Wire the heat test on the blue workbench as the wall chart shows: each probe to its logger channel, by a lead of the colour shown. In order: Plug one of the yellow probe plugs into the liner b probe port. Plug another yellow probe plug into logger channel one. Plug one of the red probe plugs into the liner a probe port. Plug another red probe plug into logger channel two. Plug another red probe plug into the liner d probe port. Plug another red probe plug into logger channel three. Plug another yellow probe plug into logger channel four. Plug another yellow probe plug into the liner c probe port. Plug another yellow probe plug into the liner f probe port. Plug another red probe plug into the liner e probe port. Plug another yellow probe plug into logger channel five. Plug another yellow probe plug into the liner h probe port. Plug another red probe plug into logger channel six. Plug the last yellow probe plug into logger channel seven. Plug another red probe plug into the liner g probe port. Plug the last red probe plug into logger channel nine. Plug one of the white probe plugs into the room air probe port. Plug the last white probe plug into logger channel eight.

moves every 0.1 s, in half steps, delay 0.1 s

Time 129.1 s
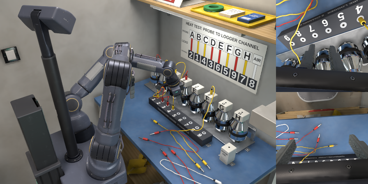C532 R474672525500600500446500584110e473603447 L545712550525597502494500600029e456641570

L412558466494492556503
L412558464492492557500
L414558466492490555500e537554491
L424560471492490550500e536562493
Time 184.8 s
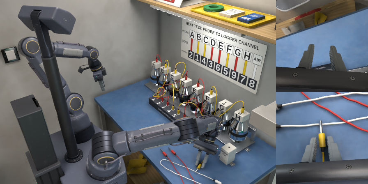C532 R562754472467583455419501559015e536669446 L437693572517598502488500599032e365608531

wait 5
R499500498
hold
hold
R499486498503502497500
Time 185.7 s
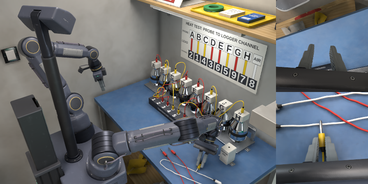C532 R562754472467583455419500559012e536669446 L437693572517598502488500599032e365608531

R499470498506504494500
R498446501514508490500
R498428507519510486500
R496418526524514482500
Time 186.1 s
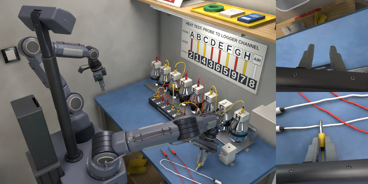C532 R562748472470586460421501561012e535663442 L438693572517598502488500599032e365608531

R494414550528516477500
R491412574532520469500e467430466
R489412589534522467500
R489416593533522465500
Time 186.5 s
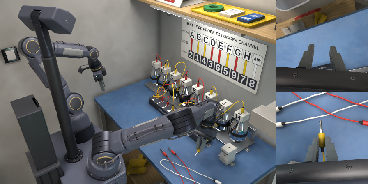C532 R562730482483597481429501570012e528647433 L437693572517598502488500599032e366608531

R488414598533522463500
R489412600532522461500
R488414598530520460500e459448510
R490418597527522458500
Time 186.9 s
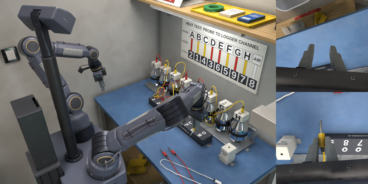C532 R559713503509599505442501581012e519633433 L437693572517598502488500599032e366607531

R494430598526522456500
R504462595525522457500
R512498595524522455500
R522532594521522454500e509514591
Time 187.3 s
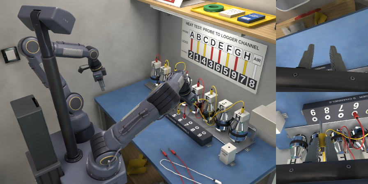C532 R559699523540589519456501590012e513625440 L437693572517598502488500599032e366608531

R526554590519522452500e518536607
R523568575514518458500
R514570554510514465500
R506572525508510477500
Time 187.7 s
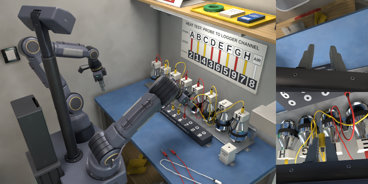C532 R564709542569569522470500595012e515631461 L437694572517598502488500599032e366608531

R499574504505508484500
R498568494503504489500
R498556494500502494500
R499538496501502498500
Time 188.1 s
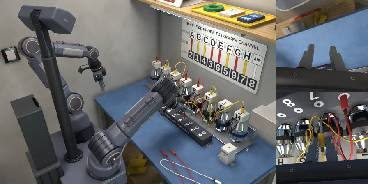C532 R564724546579558520475500597012e518640473 L437693572517598502488500599032e365608531

R499518496
R499506496
hold
R499500498
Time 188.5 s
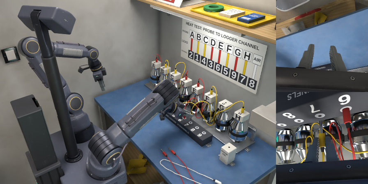C532 R564730546580557520476499597012e519643476 L437693572517598502488500599032e365608531

L499498498
hold
R499502498
R498508499
R497510497
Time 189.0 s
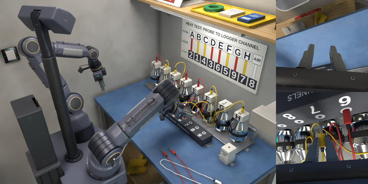C532 R564730546580557520476500597012e519644476 L437693572517598502488500599032e366608531

R499508498
R499508498
R499510498
R498510499
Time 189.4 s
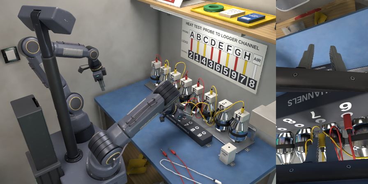C532 R564733546580557520476500597012e519645477 L437693572517598502488500599032e366608531

R498510499
R498510499
R498510499
R498512499
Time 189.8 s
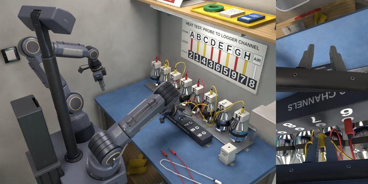C532 R564735545580557520476500597012e520647478 L437693572517598502488500599032e366608531

R498514499
R498516499
R498514499
R498516499
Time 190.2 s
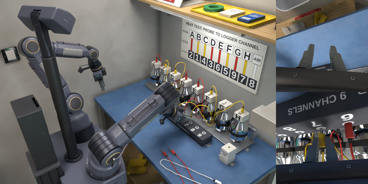C532 R564737545580556520476500597012e520648479 L437693572517598502488500599032e366608531

R498520499
R498522499
R498524499
R498520499
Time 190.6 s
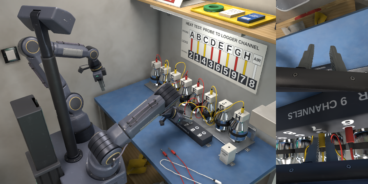C532 R564739546581556520476500597012e520650479 L437693572517598502488500599032e366608531

R498518499
R498522499
R498526499
hold
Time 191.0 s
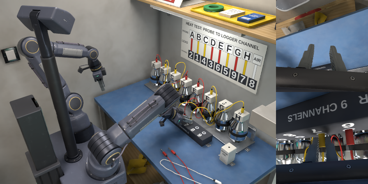C532 R564740546581555520477500597012e521651480 L437693572518598502488500599032e366608531

R497528497
hold
hold
R499514498499500504512
R499500498500500500500
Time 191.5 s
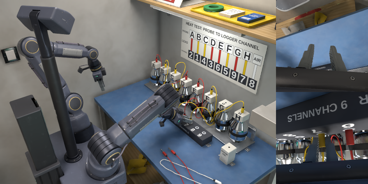C532 R564740546582554520477500597012e521651481 L437693572518598502488500599032e366608531

R491492497
R479480492
R457462488
R443454484501502502500
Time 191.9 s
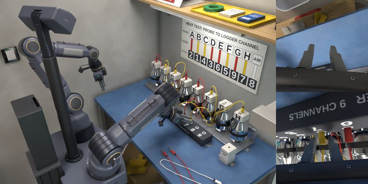C532 R561737545582554520477500597024e520649480 L438693572517598502488500599032e366608531

R442458480498506507500
R450466473496510514500e490466480
R463480467495518525500
R475494459496526535503
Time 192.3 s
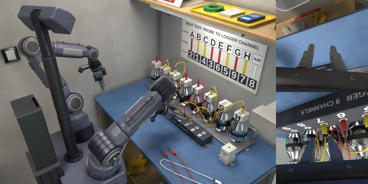C532 R549729540579560515482500598024e516641477 L437693572517598502488500599032e366608531

R481502458498530540500
R483504459498530542500
R483504459501532544500
R483504457503532545500
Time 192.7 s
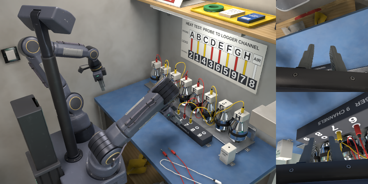C532 R545730532559581498504499600027e518637470 L437693572517598502488500599032e366607531

R483504457507532544500
R485504457508530541500
R485504457510532541500e524514441
R485504457512532540503
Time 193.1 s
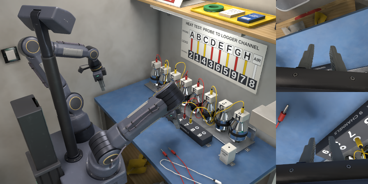C532 R542731523530595493527499596027e521638460 L437693572517598502488500599032e366607531

R482506455515532542500
R483506457518530538500
R485504458520530538500
R485504457522530537500
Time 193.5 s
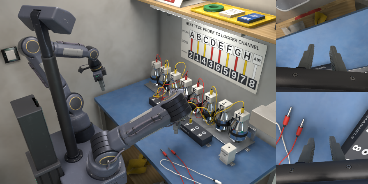C532 R539732514500600501549499587030e525640445 L437693572517598502488500599032e366608531

R483506457526530536500
R483504457527532534500e501526408
R485504458528532531500
R483506459530530531500
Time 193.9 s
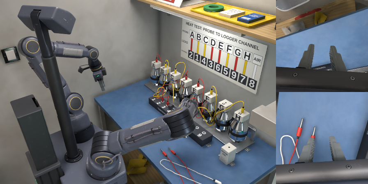C532 R536733505477595522568499573030e526644427 L437693572517598502488500599032e366607531

R485514463530528529500
R487526472528526525500
R493540483525522520500
R495548491521518514500e502568453
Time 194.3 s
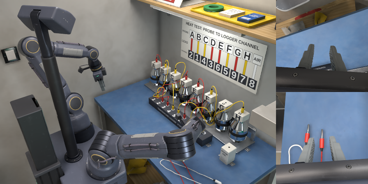C532 R533737498467581547582500558030e524652408 L437693572517598502488500599032e366607531

R497540497513512509500e503556470
R498526499507508504500
R498512501504504501500
hold
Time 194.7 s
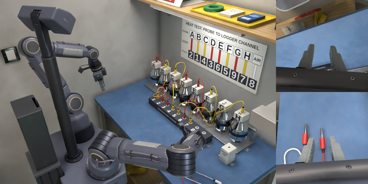C532 R533745497466575557586500551030e524664401 L438693572517598502488500599032e366608531

hold
hold
R499512502500498500497
R497524503
R495530504
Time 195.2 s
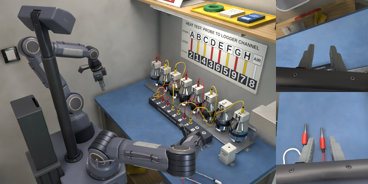C532 R533746498466574558586500551030e525665401 L437693572517598502488500599032e366608531

R495532504
R496526501
R498518501
hold
